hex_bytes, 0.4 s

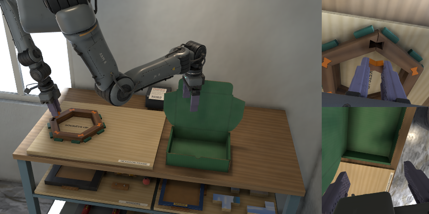R 138 736 1235, 0 100 0, 21 0 -98, 94. L -448 919 1417, 20 98 3, 18 -6 98, 23. Base. Camera 1007, 2 53 85, 100 -3 0

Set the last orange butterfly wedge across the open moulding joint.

8008008008008008000009147FD82E7B573A7A3FFF800800800
